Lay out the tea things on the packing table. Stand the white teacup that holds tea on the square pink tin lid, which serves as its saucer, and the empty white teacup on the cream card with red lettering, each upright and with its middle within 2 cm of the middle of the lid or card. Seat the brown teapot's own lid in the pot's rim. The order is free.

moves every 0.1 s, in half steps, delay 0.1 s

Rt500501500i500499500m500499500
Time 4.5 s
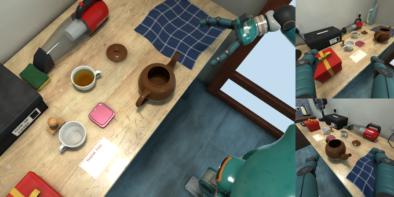C567 R566678375411544489485493599126t500425646i512574647m488574647e676698368 L468678237471539587596512526126t500575645i512426647m488426647e516718161

R491500493t500509500i500491500m500491500
R477500485499500498500t500512500i500488500m500488500
R458498472501498497500t500511500i500489500m500489500
R439498459500498496500t500508499i500496499m500496499
R423500448500498496500t500505500i500496500m500496500
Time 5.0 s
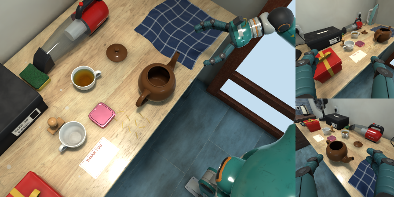C567 R559678370412546489484494598107t500437646i512561647m488561647e673695371 L468678237471539587596512526126t500575645i512426647m488426647e516718161

R414502444500498496500t500499500i500499500m500499500
R412502441499498494500t500502502i500493501m500493501e418442542
R413504442499498494500t500500499i500498500m500498500e400470536
R413508442500496496500t500506500i500496500m500496500
R412512441500496496500t500516501i500489501m500489501
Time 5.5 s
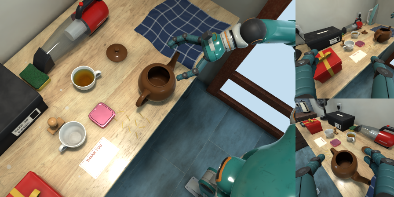C567 R536679356415550487482495598099t500441646i512557647m488557647e654680382 L468678237471539587596512526126t500575645i512426647m488426647e516718161

R411514439500496496500t500502500i500499500m500499500
R410516437500498496500t500496499i500503499m500503499
R411518439500498493500
R414520441500498493500
R414524441500498496500
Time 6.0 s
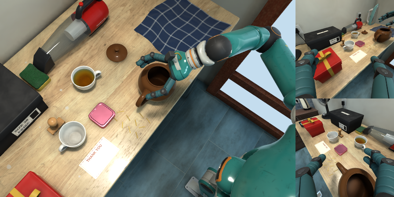C567 R512683340418555484479496598097t500442646i512556647m488556647e620685383 L468678237471539587596512526126t500575645i512426647m488426647e516718161

R414528441500498496500i500501500m500501500
R415530443500496496500
R415532443500496496500
R416536445500498496500
R416540445499498494500
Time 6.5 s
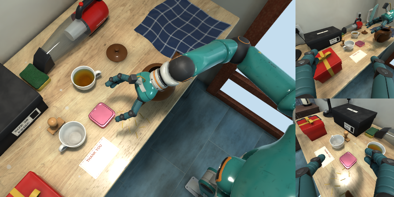C567 R488692325421559482476498597099t500441645i512558646m488558646e594688373 L468678237471539587596512526126t500575645i512426647m488426647e516718161

R416540445499498494500
R416542445500498496500
R424542450500498496500
R435536457501498497500
R450528467501500497500
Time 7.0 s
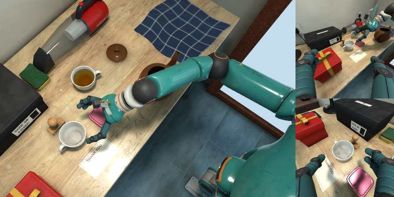C567 R466703310425564480474500597099t500441645i512558646m488558646e574688357 L468678237471539587596512526126t500575645i512426647m488426647e516718161

R466518478
R482508490
R494502497
hold
hold
R492512502
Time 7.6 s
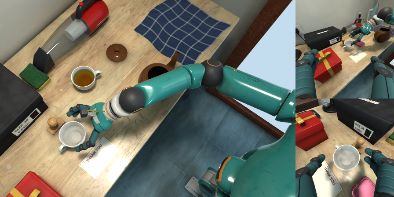C567 R460706306426564480474500597099t500441645i512558646m488558646e568688350 L468678237471539587596512526126t500575645i512426647m488426647e516718161

R481526504499498498500
R482540501
R488546500e499528487
R494542501
R498532501
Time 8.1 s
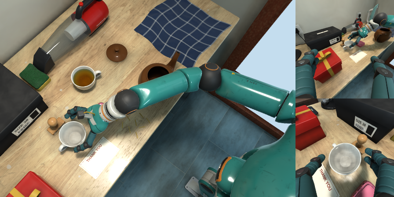C567 R456714307427565479473500596099t500441645i512558646m488558646e567691347 L468678237471539587596512526126t500575645i512426647m488426647e516718161

R499516498
hold
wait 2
Rt500506500i500495500m500495500
hold
Rt500505500i500495500m500495500
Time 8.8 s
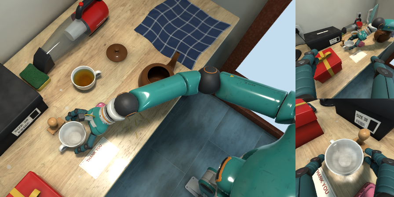C567 R456719307427565479473500596097t500442645i512557646m488557646e567694346 L468678237471539587596512526126t500575645i512426647m488426647e516718161

Ri500494500m500494500
Ri500494500m500494500
Rt500501500i500495500m500495500
Rt500503500i500495500m500495500
Rt500504500i500495500m500495500
Rt500504500i500495500m500495500
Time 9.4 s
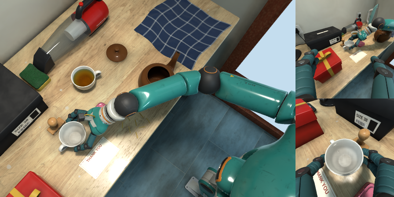C567 R456718307427565479473500596081t500448645i512547646m488547646e567694346 L468678237471539587596512526126t500575645i512426647m488426647e516718161

Rt500499500i500500501m500495500
Rm500495500
Rt500505500i500496500m500497500
Rt500511500i500492499m500495500
Rt500515500i500490499m500493500
R500490500m500492500
R502470499500498500500t500514500i500490500m500490500
R507460496
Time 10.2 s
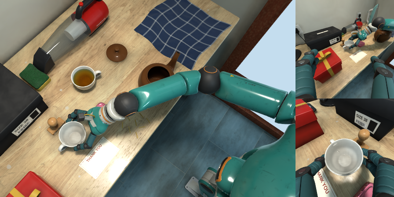C567 R456717307427565479473500596077t500450646i512546647m488543647e567693346 L468678237471539587596512526126t500575645i512426647m488426647e516718161

R516464491498496501500m500490499
R517480490
R509490495
hold
hold
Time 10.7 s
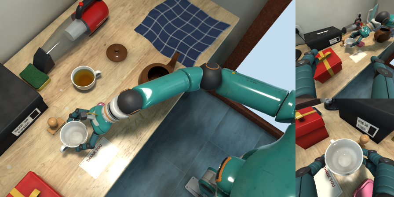C567 R459711305427564477471501596077t500451646i512546647m488543647e568691348 L468678237471539587596512526126t500575645i512426647m488426647e516718161

R513502490500496500500
R528502481501492502500
R547502470503488501500
R560502460502482499500
R568504453500480500500
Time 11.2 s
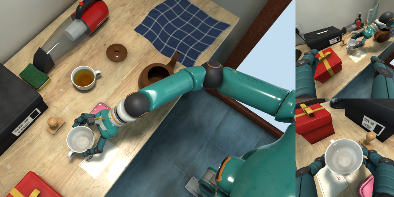C567 R466711300428564473465499593077t500451646i512546647m488543647e570692351 L468678237471539587596512526126t500575645i512426647m488426647e516718161

R564508455500482500500
R544520469500486500500
R521532485
R507532496
R502522499
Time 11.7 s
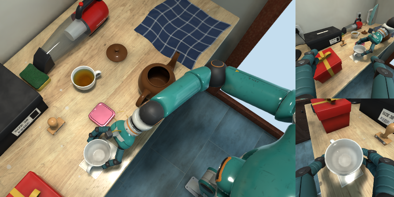C567 R478717291432565465454499589077t500450646i512546647m488543647e575697354 L468678237471539587596512526126t500575645i512426647m488426647e516718161

R500510500
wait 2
Rt500510500i500492500m500493500
Rt500503500i500497500m500498500
Rt500499500i500501500m500501500
Rt500498500i500502500m500502500
R500500500t500497500i500503500m500503500
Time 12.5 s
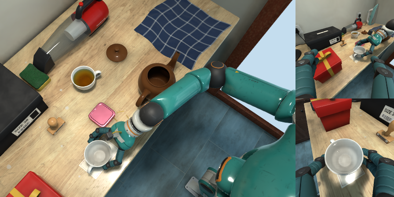C567 R478719291432564465454499589079t500449646i512547647m488544646e576699354 L468678237471539587596512526126t500575645i512426647m488426647e516718161

Rt500496500i500504500m500504500
Rt500491500i500509500m500512500
Rt500494500
hold
hold
R501488502
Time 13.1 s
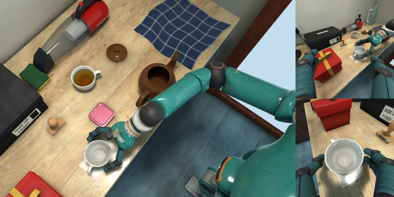C567 R478719291432565465454499589097t500441646i512556647m488556647e576699354 L468678237471539587596512526126t500575645i512426647m488426647e516718161

R504472502
R508448505
R510428508e493466509
R502430531e497464515
R491446563502498499500e508466525
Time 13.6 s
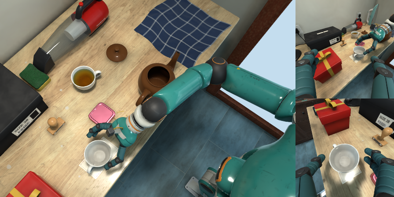C567 R479708292432564465454500589098t500442646i512557647m488557647e575694356 L468678237471539587596512526126t500575645i512426647m488426647e516718161

R480470588
R474484601500496500500
R471498608
R470502606498498501500
R470506606498498501500
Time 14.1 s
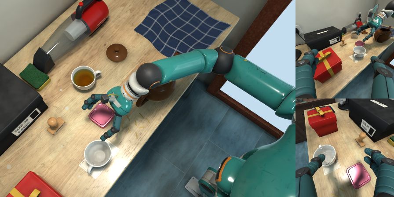C567 R475700315433565464452499588098t500441646i512557647m488557647e579687363 L468678237471539587596512526126t500575645i512426647m488426647e516718161

R471510608500498500500
R471514608502498499500
R470518606500498500500
R470518599500498500500
R474516590
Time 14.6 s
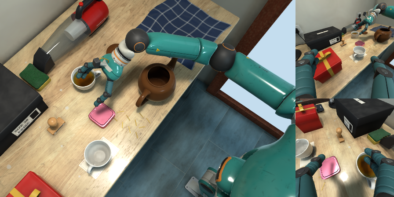C567 R467703345434565461450501586098t500441646i512557647m488557647e578684363 L468678237471539587596512526126t500575645i512426647m488426647e516718161

R481514569503500501500
R488510547
R492506526
R497502511500500500500
hold
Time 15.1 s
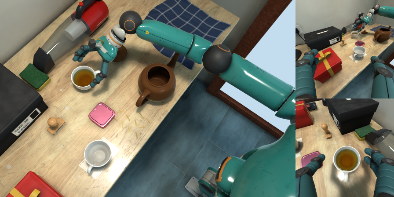C567 R463706361435565461449500586098t500441646i512557647m488557647e571677357 L468678237471539587596512526126t500575645i512426647m488426647e516718161

hold
R498502501
R493512500
R486524496502502499500
R486540496
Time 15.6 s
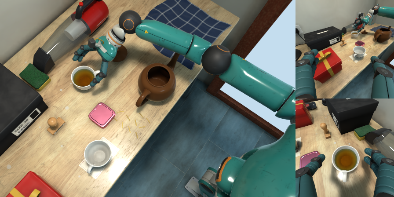C567 R463707361435565461448500586098t500441646i512557647m488557647e569677356 L468678237471539587596512526126t500575645i512426647m488426647e516718161

R492548498
R496544500
R498532501
R500516500
R500506500
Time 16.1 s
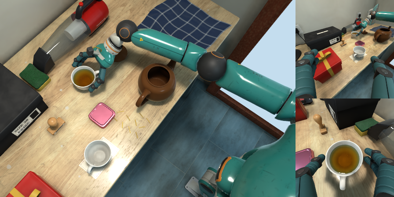C567 R460718360435565461449500586098t500441646i512557647m488557647e566679351 L468678237471539587596512526126t500575645i512426647m488426647e516718161

hold
R500500500
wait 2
Rt500506500i500497500m500496500
Rt500507500i500496500m500495500
Rt500506500i500496500m500495500
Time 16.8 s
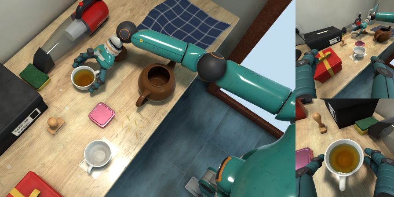C567 R461719360435565462449500586097t500442646i512556647m488557647e566679351 L468678237471539587596512526126t500575645i512426647m488426647e516718161

Ri500496500m500495500
Ri500496500m500495500
Ri500496500m500495500
Rt500502500i500496500m500495500
Rt500503500i500495500m500495500
Rt500504500i500495500m500495500
